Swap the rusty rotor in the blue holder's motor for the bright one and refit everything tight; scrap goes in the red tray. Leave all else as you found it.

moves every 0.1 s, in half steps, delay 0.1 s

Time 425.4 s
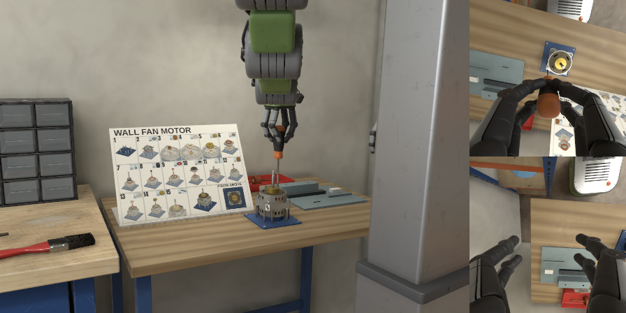C510 R625552575500600500413499451091t518447646i518553647m482553647r482447647e607509503 L536543563500600500432500427007t519512646i518489646m482490646r482512646e526501489

L499502497500422500500i505517492m505517492r505480490
L499508497500454500500i505517492m505517492r505480491
L500512496500488500500i505517492m505517492r505480491
L498508495500528500500i505517492m505517492r505480490
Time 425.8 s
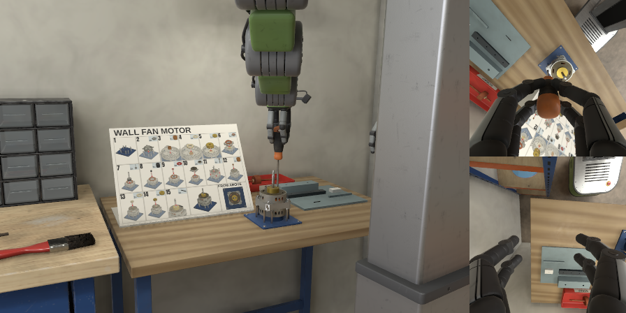C510 R625552575500600500413499451091t518447646i518553647m482553647r482447647e607509503 L536544563500600500473500404007t519512646i518489646m482490646r482512646e526502489

L498504495500554500500i505517492m505517491r505480490
L498504495500544500500i505517492m505517491r505480490
Li505517492m505517492r505480491
Li505517492m505517492r505480491
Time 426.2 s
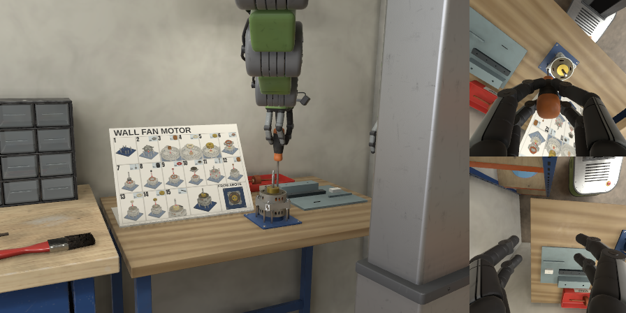C510 R625552575500600500413500451091t518447646i518553647m482553647r482447647e607509503 L536544563500600500448500414007t519512645i518489646m482490645r482512645e526502489

Li505517492m505517492r505480490
L498504495500508500500i505517492m505517492r505480490
L500504496500548500500i505517492m505517492r505480490
L500504496500590500500i505517492m505517492r505480491
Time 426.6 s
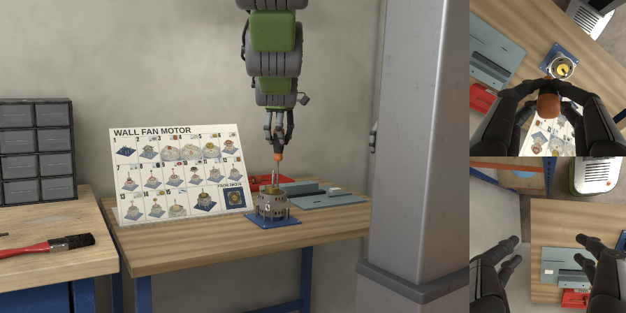C510 R625552575500600500413499451091t518447646i518553647m482553647r482447647e607509503 L536544563500600500443500418007t519512645i518489646m482490645r482512645e526502489

L498504495500610500500i505517492m505517492r505480491
L498504495500614500500i505517492m505517492r505480491
L498504495500614500500i505517492m505517492r505480490
L501504494500614500500i505517492m505517492r505480490
